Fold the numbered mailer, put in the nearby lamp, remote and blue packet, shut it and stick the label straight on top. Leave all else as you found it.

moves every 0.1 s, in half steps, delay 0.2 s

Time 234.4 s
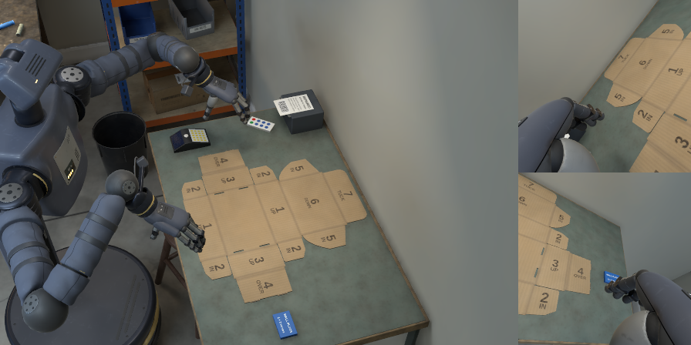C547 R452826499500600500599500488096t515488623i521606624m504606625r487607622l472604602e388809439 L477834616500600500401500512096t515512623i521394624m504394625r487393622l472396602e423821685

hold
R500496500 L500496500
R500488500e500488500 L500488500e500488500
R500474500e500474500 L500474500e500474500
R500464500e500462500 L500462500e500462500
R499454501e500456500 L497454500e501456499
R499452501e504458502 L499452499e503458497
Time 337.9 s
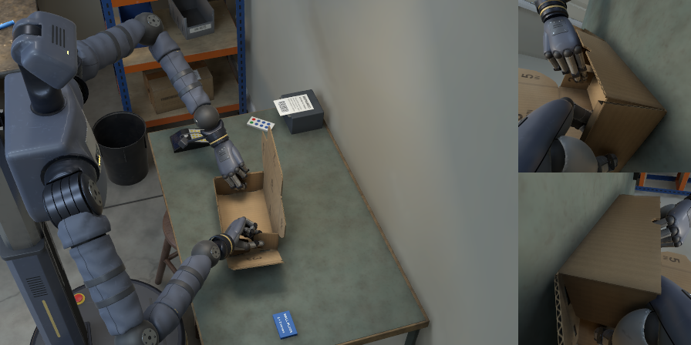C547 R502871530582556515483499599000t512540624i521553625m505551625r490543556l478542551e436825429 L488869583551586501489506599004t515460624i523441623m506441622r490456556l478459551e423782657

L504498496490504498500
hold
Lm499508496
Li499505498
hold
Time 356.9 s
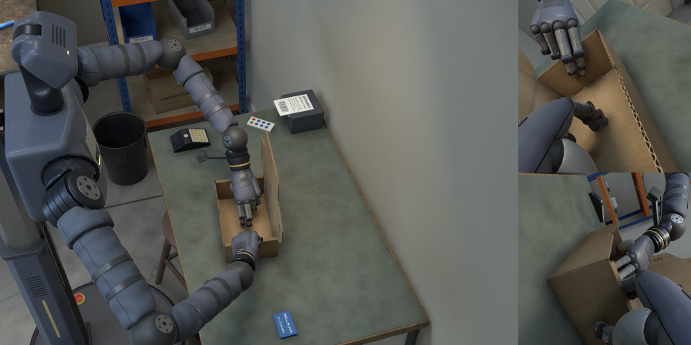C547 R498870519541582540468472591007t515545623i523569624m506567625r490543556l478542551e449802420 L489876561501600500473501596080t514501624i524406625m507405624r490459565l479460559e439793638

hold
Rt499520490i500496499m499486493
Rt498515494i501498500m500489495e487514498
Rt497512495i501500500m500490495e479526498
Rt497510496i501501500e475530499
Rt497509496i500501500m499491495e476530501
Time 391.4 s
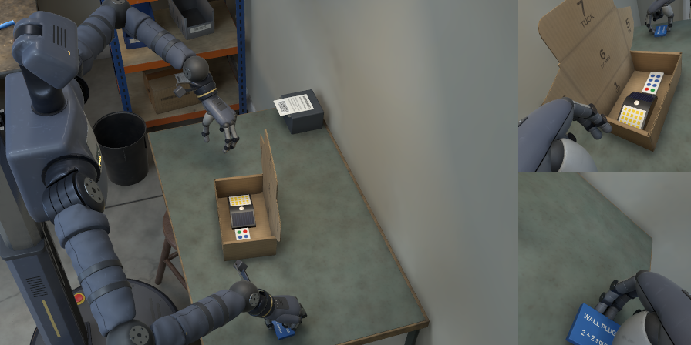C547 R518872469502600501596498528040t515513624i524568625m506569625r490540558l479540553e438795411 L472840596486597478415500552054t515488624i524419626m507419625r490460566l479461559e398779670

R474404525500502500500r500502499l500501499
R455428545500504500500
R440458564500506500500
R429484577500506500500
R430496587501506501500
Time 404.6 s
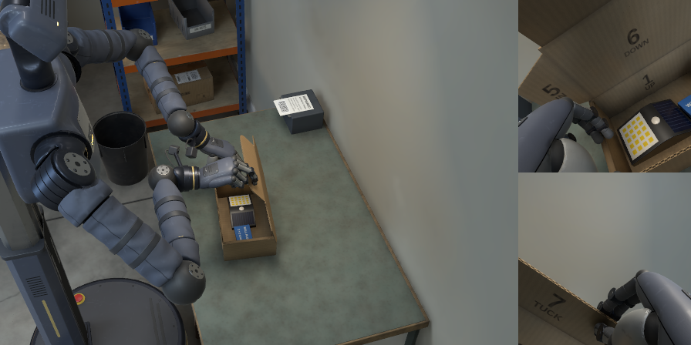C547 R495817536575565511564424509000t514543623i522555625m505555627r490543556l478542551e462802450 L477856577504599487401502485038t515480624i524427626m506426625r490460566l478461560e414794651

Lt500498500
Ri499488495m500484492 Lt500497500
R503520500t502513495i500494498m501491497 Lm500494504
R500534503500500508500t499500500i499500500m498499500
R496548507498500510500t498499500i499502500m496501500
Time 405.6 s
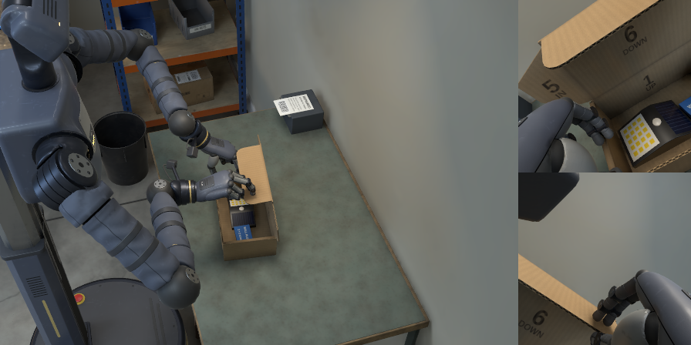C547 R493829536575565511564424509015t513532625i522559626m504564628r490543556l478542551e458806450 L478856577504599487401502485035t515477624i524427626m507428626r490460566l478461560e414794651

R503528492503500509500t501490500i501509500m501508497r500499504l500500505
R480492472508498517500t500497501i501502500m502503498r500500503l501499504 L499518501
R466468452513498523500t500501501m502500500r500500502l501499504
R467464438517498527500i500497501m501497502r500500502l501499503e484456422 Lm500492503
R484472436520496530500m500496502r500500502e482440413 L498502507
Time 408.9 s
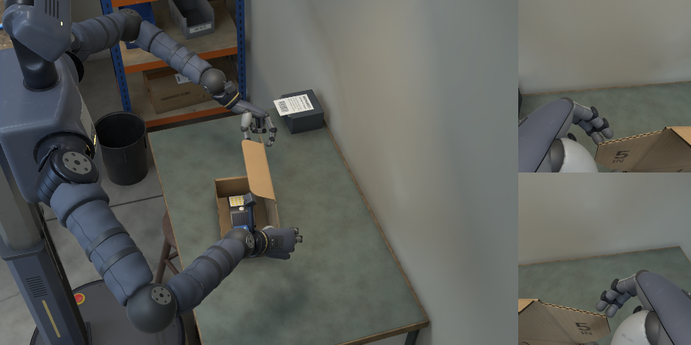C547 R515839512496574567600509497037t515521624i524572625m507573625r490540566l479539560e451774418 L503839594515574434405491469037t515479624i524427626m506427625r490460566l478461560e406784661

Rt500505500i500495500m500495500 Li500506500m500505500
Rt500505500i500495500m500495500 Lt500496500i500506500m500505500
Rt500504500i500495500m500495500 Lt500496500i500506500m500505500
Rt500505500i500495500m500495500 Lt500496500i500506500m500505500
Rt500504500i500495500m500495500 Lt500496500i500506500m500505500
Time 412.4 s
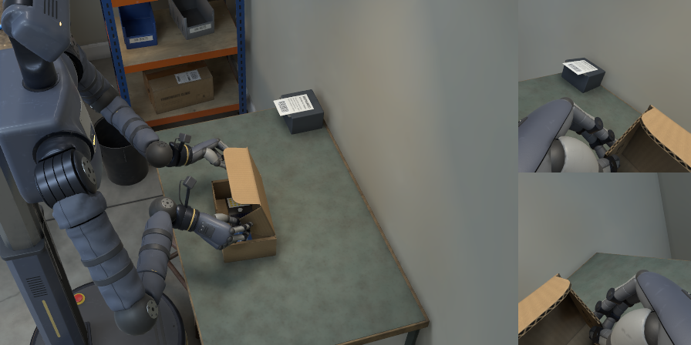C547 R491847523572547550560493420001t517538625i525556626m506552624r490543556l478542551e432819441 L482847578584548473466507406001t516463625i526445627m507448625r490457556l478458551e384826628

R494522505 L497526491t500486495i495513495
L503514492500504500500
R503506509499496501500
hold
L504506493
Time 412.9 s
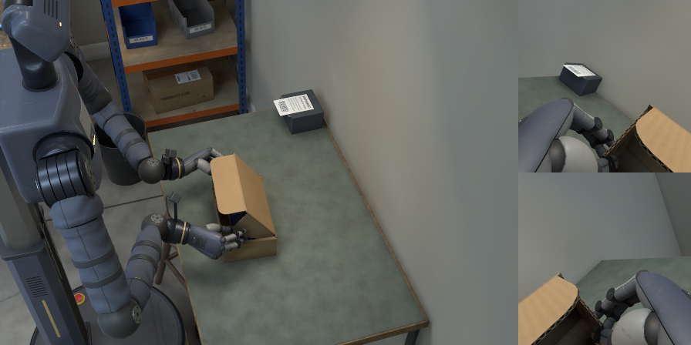C547 R489851522576539552560489421001t516538625i525557627m506552625r490543556l478542551e425822442 L480851577588538474467512406002t515462624i524444627m507447625r490457556l478458551e381827628

Rt498513495i497489496m500498499
R501502507t499506498i499495499m500499500
R500502506t500499500i500501500m500501500
Rt500498500i500501500m500502500
R500502503t500497500i500502500m500503500
R489494494t499496500i499503499m500504500
R474484481t499492499i499511499m500510500r500499502l500499501
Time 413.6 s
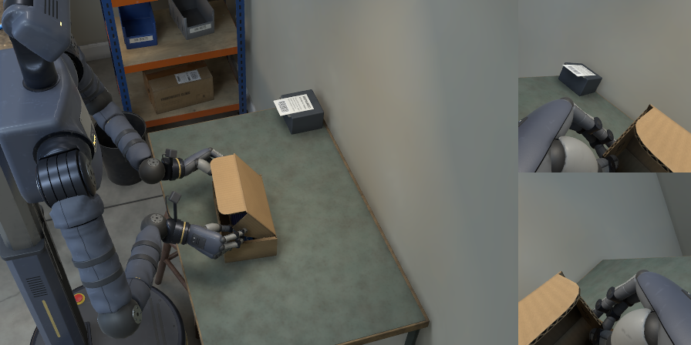C547 R488851523575540552561489421006t516536625i526560627m506554625r490543556l478542551e425822441 L480851577588539473467512407002t515462624i524444627m507447625r490457556l478458551e381827628

R478474468494492505500t499485499i500514498m500517500r500498506l501498505
R496466463484482512500t499479499i498522497m500523500r500499504l500499504 Lt501488495i497514494m499502499
R515462464480476516500t500475500i499522499m500522501r500497504l500499502
R525464468478474518500t500476500i499522500m500525500r500498504l501498503
R528466471478474518500t500483500m500518500e542422445
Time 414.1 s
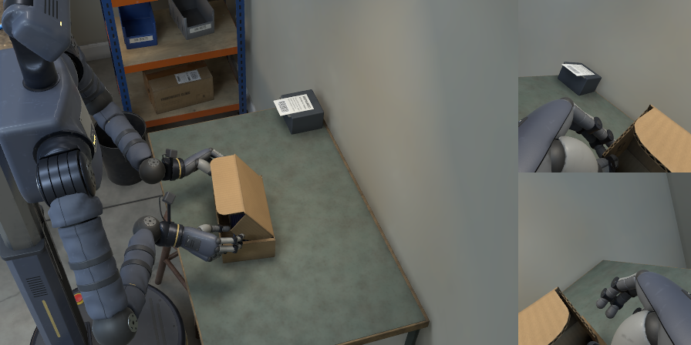C547 R485844515566550556570487430054t515513624i524584625m506580625r490541561l478540555e427812429 L481851577588539473466512407001t516462624i524445626m506448625r490457556l478458551e381827628

R529464473478474518500i500506500
R526464478477474519500r500501502l500500501
R520462484477474519500l500501501
R511460498480474519500
R505458512480476519500l500501501
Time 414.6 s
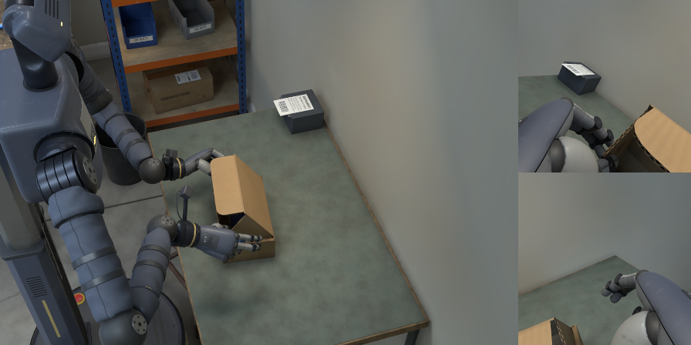C547 R491836509541572556587488452086t515496624i524597625m506597625r490540565l479538558e436792416 L481851577588539473466512407001t516462624i524445626m506448625r490457556l478458551e381827628

R499458523477474519500 Lt500488496m500501500
R496458525477474519500
R495460530478474518500
R493462531480474519500
R496468539478474520500
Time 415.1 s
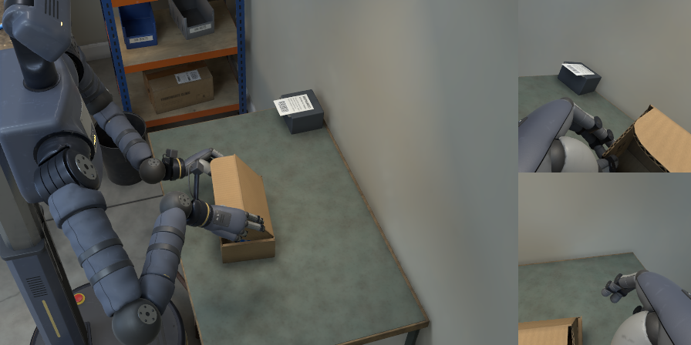C547 R490825514516587547597496475086t515496624i524597625m506597625r490540566l478539559e445785418 L481851577588539473466512407001t516463624i524445626m506448625r490457556l478458551e381827628

R498476548477474519500e566502556
R502488561477474519500
R506496571478474518500
R507504578480474519500
R508508582478474518500
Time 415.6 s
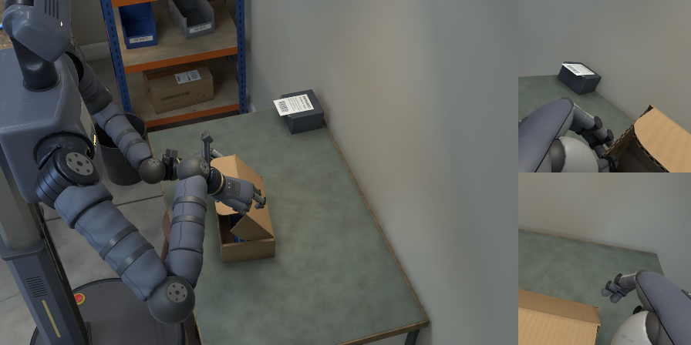C547 R489820528490595529599511498086t515496624i524597625m506597625r490540566l478539559e462786434 L481851577588539473466512407001t516463624i524445626m506448625r490457556l478458551e381827628

R508510585478474518500
R507510584478474518500
R507508584478474518500e541486609 Lt499488497i497514495m500500501
R507510584478474518500e534480610
R500522574481478515500
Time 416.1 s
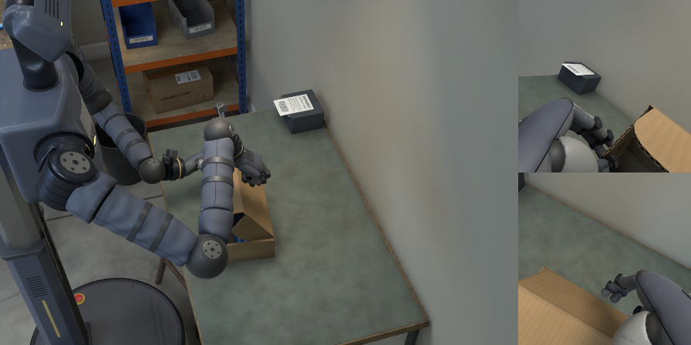C547 R490822549469595504594530518086t515496624i524597625m506597625r490540566l478539559e476786463 L481851577588539473466512407001t516463624i524445626m506448625r490457556l478458551e381827628

R491538555484482512500
R483550529491490508500
R479554506497496503500
R485540495
R493516496
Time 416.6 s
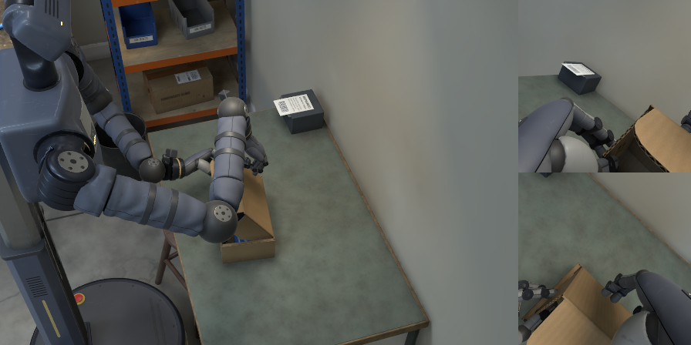C547 R487832561460591487587542526086t515496624i524597625m506597625r490540566l478539559e478788480 L481851577588539473466512407001t515463624i524445627m506448626r490457556l478458551e381827628

hold
hold
R497504497503502492500t500502500i500498500m500498500
R493510496506504480500t500511500i500489500m500490500
R492514494508504473500t500513500i500488500m500488500
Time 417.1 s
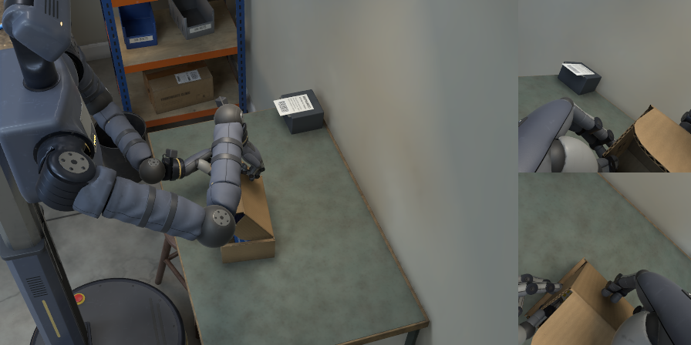C547 R486835560462592489588539526086t515496624i524597625m506597625r490540566l478539559e477790478 L481851577588539473466512407001t515463625i524445627m506448626r490457556l478458551e381827628

R492516494510502469500t500499500i500501500m500488500
R492516497508502468500t500502501i499498501m500499500
R494514497508500468500t500506501i499497501r500500499l501500499
R497512497510500469500m500501499r500500497l501500498e493508487
R499510499510500469500i500497500m500499500l500500497e495508488
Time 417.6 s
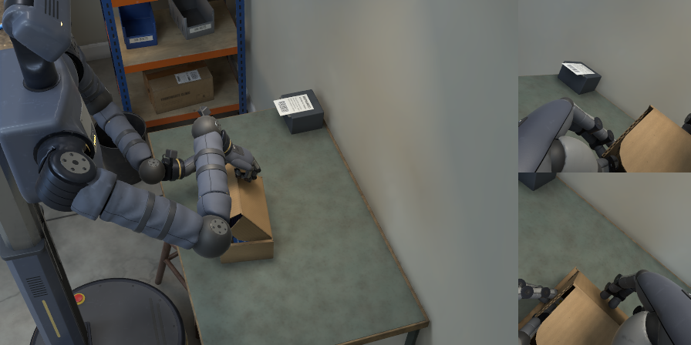C547 R485838559489599497596511526071t515503625i523590626m506588625r490540566l479539559e475793474 L481851577588539473466512407001t515463625i524445627m506448626r490457556l478458551e381827628

R503508500508500471500i500497500e493510493
R503506500507500475500t501504499m500498500r500501498l500501499e493510496
R503504500505500485500t501504500i500498500m500498500
Rt501505500i500498500m500497500l501500499
R503504500t501506500i500497500m500497500 L501504499500502503500
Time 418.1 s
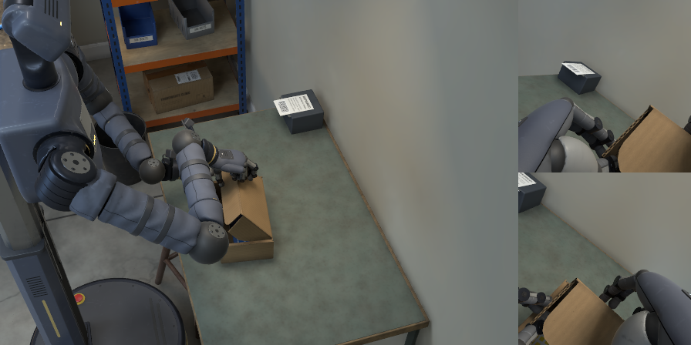C547 R486839560512599503596487526063t514508625i523586626m506586625r490541562l479540556e473795472 L481851577588539473466512407001t515463625i524445627m506448626r490457556l478458551e381827628

Rm500497500
Rt501506500i500497500
Rt501507500i500497500m500497500
R501500501i500497499 L501500501500500500500t500488496m500501499
Rt501507499i500497499
Rt501507499m500498499 Li496515494
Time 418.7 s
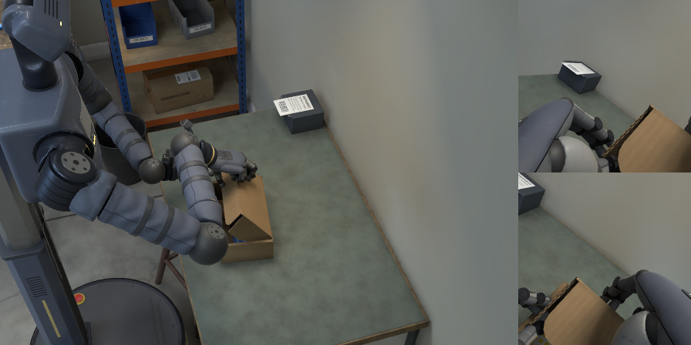C547 R486839560513599504596487526057t514510625i523582626m506581625r490541561l479540555e473795472 L481851577588539473466511407001t515463625i524445627m506448626r490457556l478458551e381827628

R501502499t501508500i500496500m500497500
Rt501508500i500495500m500497500
L501502499
R503504500i500495500m500497500 L500504497500504503500
R504506502t500508499 L500506497501504504500
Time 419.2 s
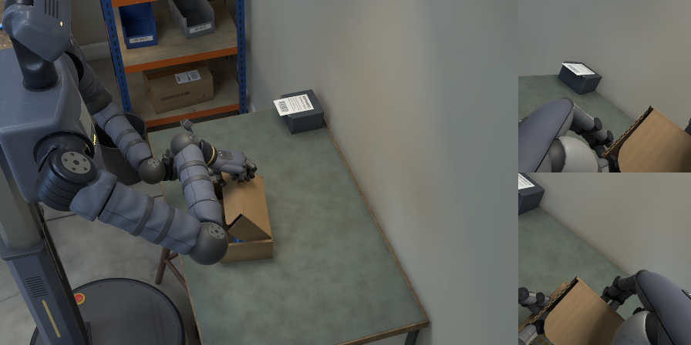C547 R486839560513599504596487526053t515512625i524581625m506579625r490541561l479540555e473795472 L481851577588539473466511407001t515463624i523446626m506448625r490457556l478458551e381827627

Lt501488496i498514494
hold
hold
hold
Lt499493498i496510497m500504498
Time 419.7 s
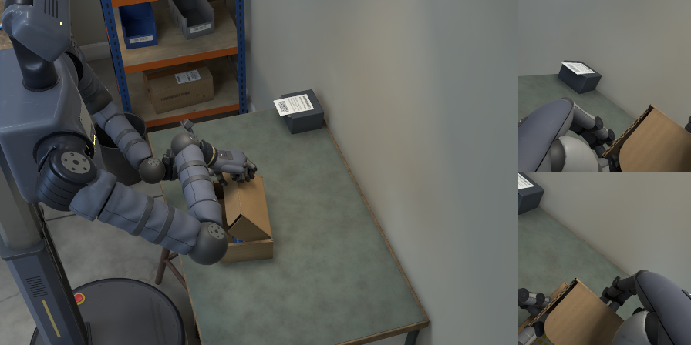C547 R486839560513599504596486526049t515514624i524580625m506578625r490541561l479540555e473795472 L481852577587540472465511407001t516463625i525445627m506449625r490457556l478458551e381827628

Lt499498499i499503499m500501499
L500502497t500501500i500499500m500498500
L496500498t500502500i500498500m500497501
L480490505t500503500i500497500m500496501
L463482516t500504500i500496499m500494500
L455476534t499512500i499485500m500486500r500500503l500501501
L459474552t499513499i499487499m500486500r500501504l501502505e464466555
L472478564t499510499i498493499m500490500r500502507l500502504e472458561
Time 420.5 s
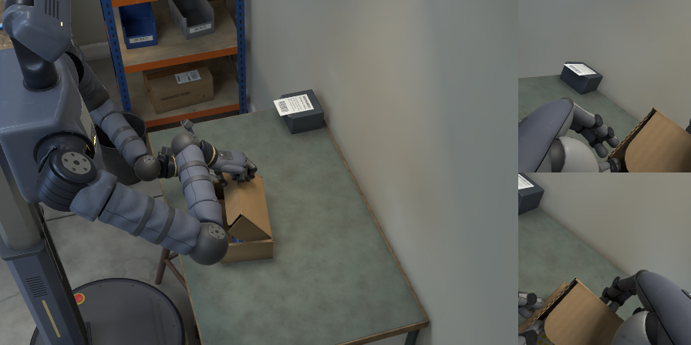C547 R486839560513599504596487526049t515514624i524579625m506577625r490541561l479540555e473795472 L475849578587541472464511407014t516470625i526440626m506443625r490457556l478458551e376824633

R500506500500500500500 L488486563t500501500r500501504l501501506e480460554
R492514497502502490500 L497492541t500497500r500500503
R480526494505506479500 Lr500500502l501500504
R475534493508506471500t500508500i500495500m500496499 Lr500500502l500500502
R475538493510504466500
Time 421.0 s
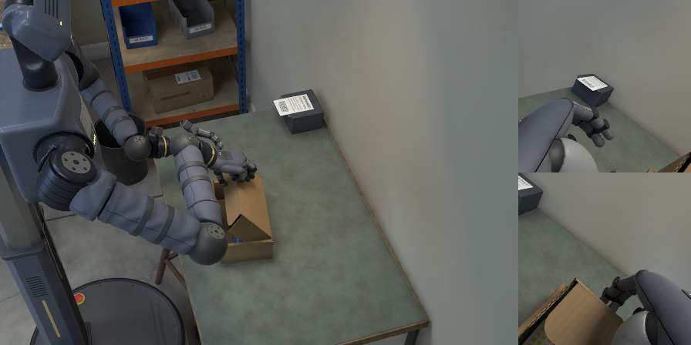C547 R485840560518598504595481525049t514514624i524579625m506577625r490541561l479540555e472798472 L470845592587541471464511407032t515477624i524430625m506430626r490458563l479461558e371817644

R475540493508502465500e477532508 Lr500501501
R478542494508500465500e478530512
R482540495508500468500e478530512 Lr500501501
R487536495508500473500
R494522497505500485500
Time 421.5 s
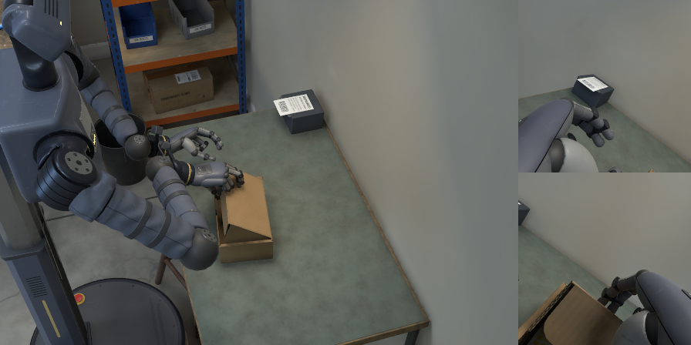C547 R479849559548587511585451521047t514516625i524578626m506577625r490541561l479540555e466806475 L470845592587541472464511407031t515477624i524430625m506430626r490459565l478461559e371817643

Rt501506499
Rl500501500
Ri499496499r500500499
Rt501504500i499497500m500497500 L503500503501502501500
R502502496497500511500t500501500i500499500m500499500r499500500l500499500 L512498522511504503500
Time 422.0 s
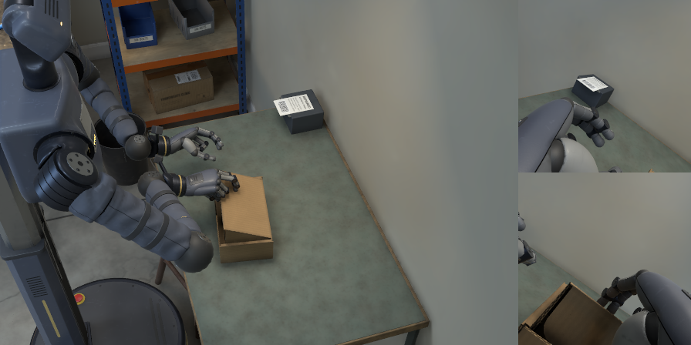C547 R478852559556582514579442519046t514516624i524578626m506577625r490541561l479540555e464808476 L470845592587541472464511407031t515477624i524430625m506430626r490460566l478461559e371817643

R499500493494498522500t500499500i500501500m500501500r500500501 L524496540523504504500
R497498491492498532500t500499500i500502500m500502500 L532494555532506505500
R493500490490498536500t499498500i500502500m500502500e513480482 L535494561537508507500
R486506491490498536500t499497500i500503500m500502500e510484488 L535494563538508508500
R480514494489498538500t500490500i499510500m499510500r500500502l501500502e506492492 L535492563539508507500
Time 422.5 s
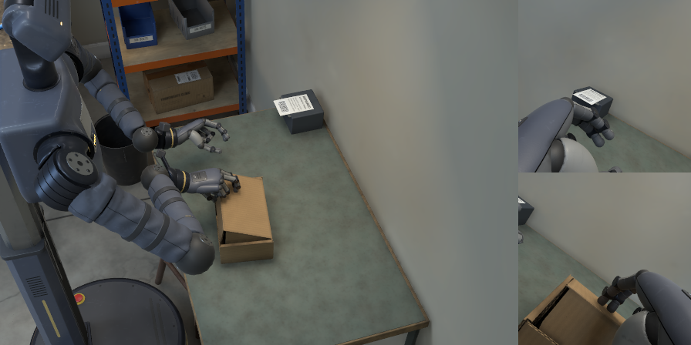C547 R477852557538592510589461523054t514513625i524582626m507581625r490541561l478539555e466805472 L476844603584550477459529414031t515477624i524430625m506430626r490460566l478461559e374811650

R480520496490500536500i499510500m499511500l500500502e502498496 L536492565538508506500
R486524497490500534500i499508499m499509500r500500502e500498497 L536494565537508507500
R493530498492500527500m500505500r500500502l500500502e499500499 L535494563537506507500
R499526499495500518500t501499500i500500499 L536494562538506506500
R500496497i500497500r500500502 L536494562539508507500
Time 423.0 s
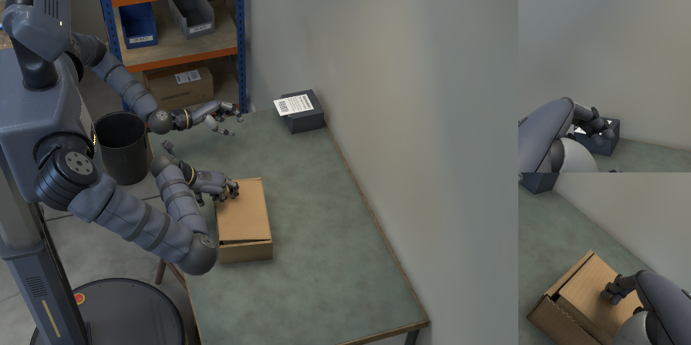C547 R471857556509600502596491526076t514503625i523594625m506595625r490541564l478539557e467804471 L485843621579560491451554432031t515477624i524430625m506430626r490460566l478461559e378802657

R500472489m500499502r500499501l500500501 L536494562538508508500
R501452472m500497501r500499501 L536494565537508507500
R500444453m500496500 L535494563537508507500e518476513
R496448446 L533494562538506506500e519478512
R496454449m500498500 L533494559538506506500
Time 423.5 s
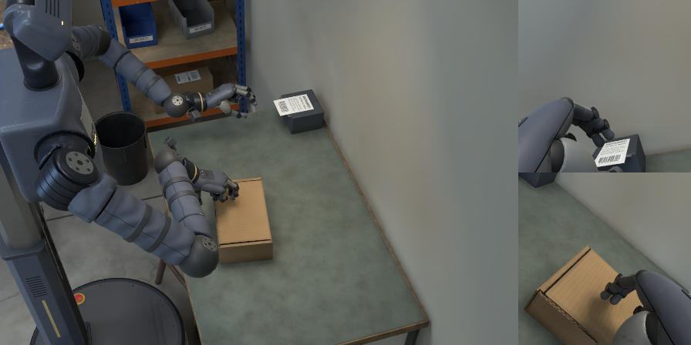C547 R471849550506600501596494526074t515503625i523591625m506593625r490540566l478539559e468801465 L495842639575566507443570458031t515477624i524430625m506430626r490460566l478461559e381795661

R498472469e505478470 L532496555534506507500
L527496549528506507500
R500500500 L516498529517504503500
L504500510
hold
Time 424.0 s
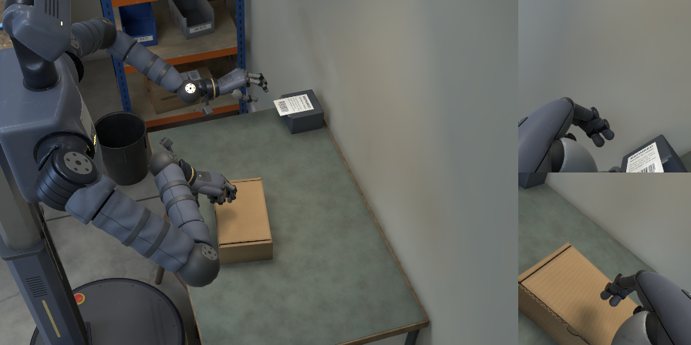C547 R471843543505600501596494526073t515503625i523591625m506591625r490540566l478539559e469797459 L503841652573565522438576482031t515476624i524430625m506430626r490460566l478461559e385792663

hold
hold
hold
R509500495500488500500t500507500i500491500m500492500 L503514500502500496500t500498500i500502500m500502500
R517498486499476501500t500511500i500487500m500488500 L504526502503500492500t500493499i499504499m500504499r500500499l501500499
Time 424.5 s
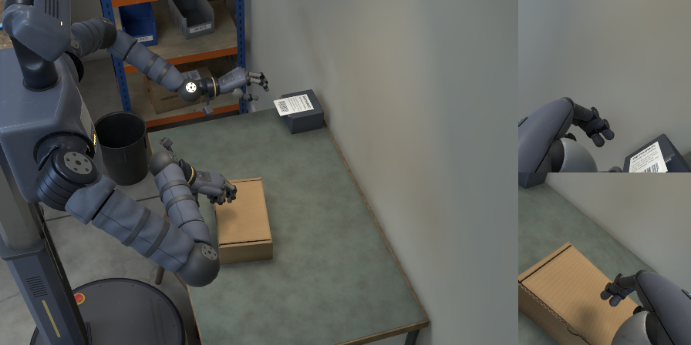C547 R471843543505600501596494526073t515503625i523591625m506591625r490540566l478539559e469797459 L502840652573565522438576482031t515477624i524430625m506430626r490460566l478461559e385792663

R525498480499468501500t500511500i500487500m500488500 L506536500503500489500t500498500i500501500m500502500r500500501l501500500
R526500478500466503500t500510500i500488500m500488500 L506542500503500489500t500501500m500499500
R528500480500464503500t500509500i500494500m500490500 L506546500505500487500m500499500r500500501
R528498480499464501500t500509500i500495500m500495500 L506546503503498486500m500499500
R528496480499462501500t500503500i500497500m500497500 L508544503503498486500
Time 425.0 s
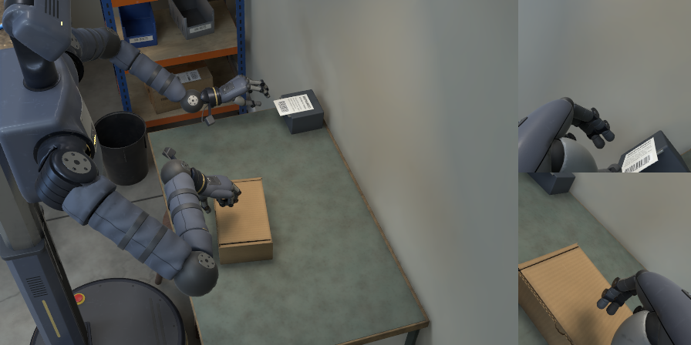C547 R477843539503600501586496552041t515517625i523573625m506573625r490540566l478539559e468788445 L504850653579557524445582485028t515474624i524432625m506432625r490460566l479461559e388800657

R528498480499462501500t500503500e494454456 L511540503503500489500
R526500478501464501500t500504499i500498500m500496499e494454464 L515532502503500492500
R526498478501464501500t500502500m500499500 L521524505502500493500
R526498478499464501500 L524516508
R528498480499464501500 L524512508
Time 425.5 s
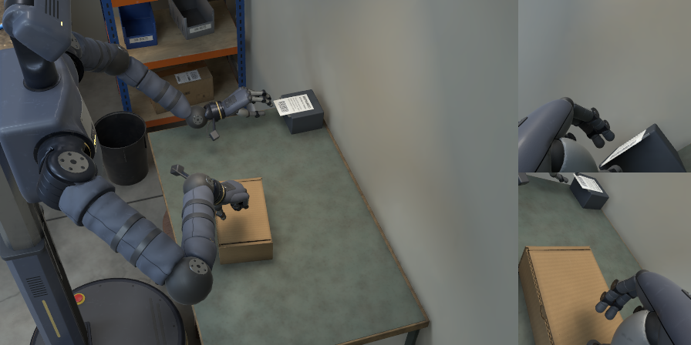C547 R484842533502600502563498578030t515524624i523570625m506569625r490540566l478539559e467776434 L508859654584548525454588486028t515475624i524431625m506432625r490460566l479461559e396808649

R528498480499464501500 L524506508
R528498480499462501500 L522502506
R528498480499462501500 L521500508
R528498480499464501500 L520500506
R525498482499468501500 L518500505
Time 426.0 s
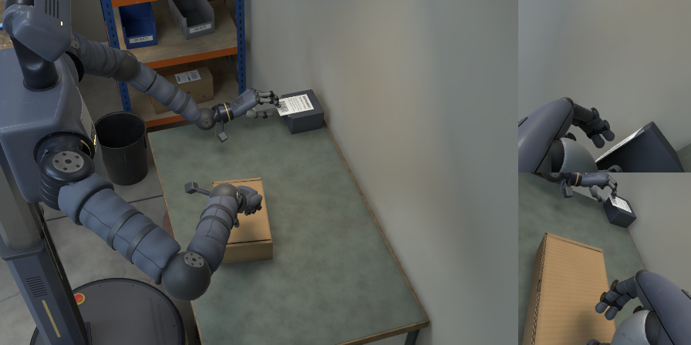C547 R491842528500600500533499594031t515524625i523570625m506570625r490540566l478539559e467765432 L514861656584548525454588486028t515475624i524431625m506432625r490460566l479461559e402809645

R520498484500472500500e507484507 L517500503
R510500490500482500500e505488506 L510500505
Re503494503
hold
hold
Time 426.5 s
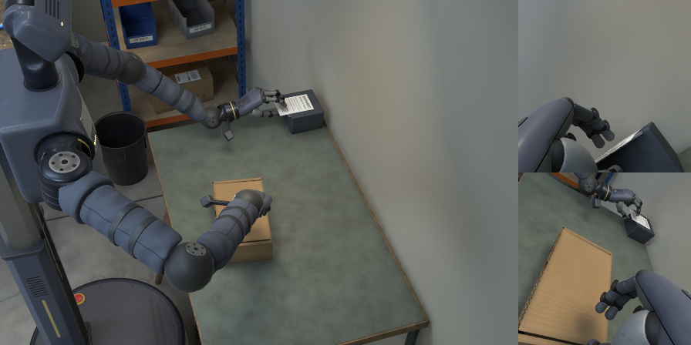C547 R496842524500600500514500599031t515524625i523570625m506570625r490540566l478539559e469760432 L518861657584548525454588486028t515475624i524431625m506432625r490460566l479461559e405809643

hold
R500500500
Lt500496500i500505500m500505500
L500498500
Lt500496500i500505500m500505500
Lt500496500i500505500m500505500
L500500500i500505500m500505500
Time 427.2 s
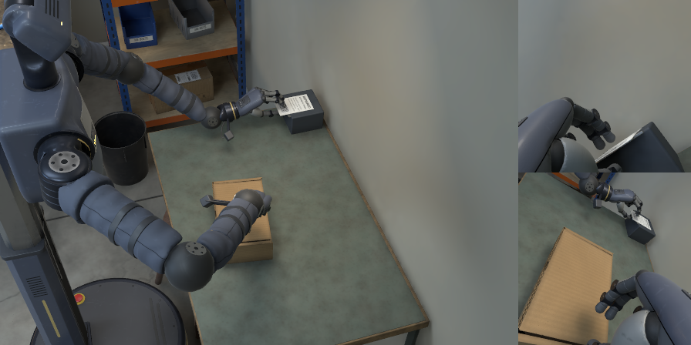C547 R495842524500600500514500599031t515524625i523570625m506570625r490540566l478539559e469760433 L518861657584548525454588486021t515472624i524436625m506436625r490460566l479461559e405809643

Lt500497500i500506500m500505500
Lt500497500i500506500m500505500
Lt500496500i500506500m500505500
Lt499496500i500506500m500505500
Lt499496500i500501499m500506499
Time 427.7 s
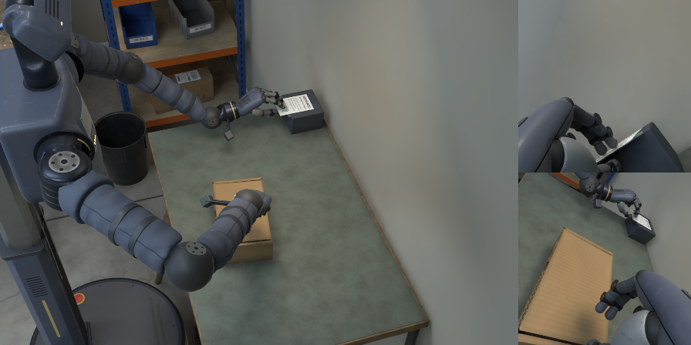C547 R495842524500600500514500599031t515524625i523570625m506570625r490540566l478539559e469760433 L518861657584548525454588486008t516467624i524444626m506443625r490460566l479461559e405809643

Lt500496500i499500499m500500499
Lt500496500m500499499
L497492500t500495500
L492470497t500495500
L486446497t501499500
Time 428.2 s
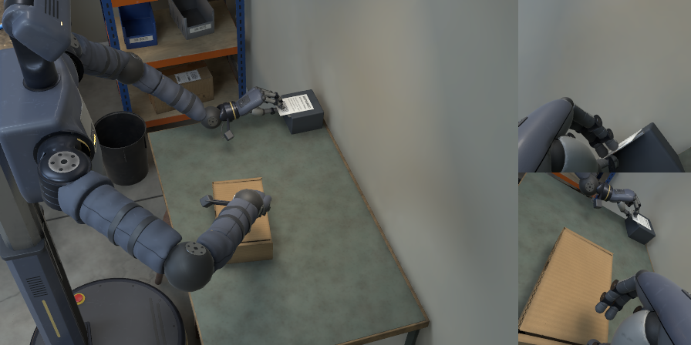C547 R495842524500600500514500599031t515524625i523570625m506570625r490540566l478539559e469760433 L518861657584548525454588486002t515462624i524445626m506444625r490460566l479461559e405809644

L485428495t501496498i500503499m500503499r500500499l500500499e460466548
L483418491t501493496i499505498m499504498r500500497l500500497e462462547
L485418484t501491496i499505498m499505498e463466540
L483430464r500500497e466474529
L478448438501504499500r500500497l501500498
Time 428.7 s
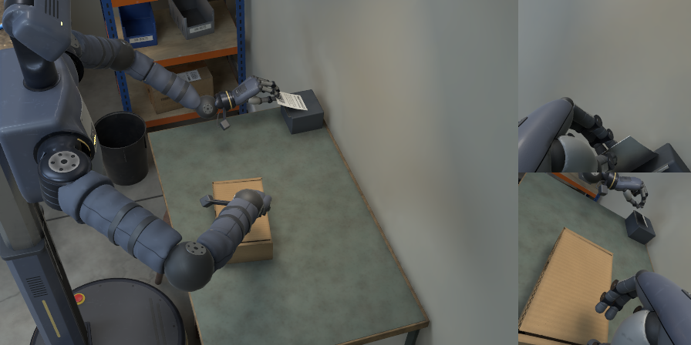C547 R495842524500600500514500599031t515524625i523570625m506570625r490540566l478539559e469760433 L514844655584548525454588486000t515459623i523446625m506446624r490460564l479461558e395801655

L473468416l501499498
L472486403500504500500r500500497l501499498
L474496396500506500500r500500497l500500498
L475500394l500500498e502524482
L474500393500506500500r500499497l500500498e506526478
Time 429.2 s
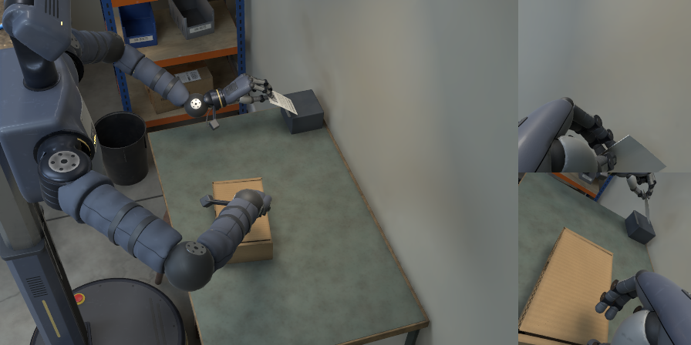C547 R495842524500600500514500599031t515524625i523570625m506570625r490540566l478539559e469760433 L507834635585548523454588488000t515458623i523447625m506447624r490460560l479460554e390802655

L474500396500506500500e507530475
L474500396499506499500e507534469
L473500394r500499499l500499499e510536464
L473500394500504500500
L473502394500506500500
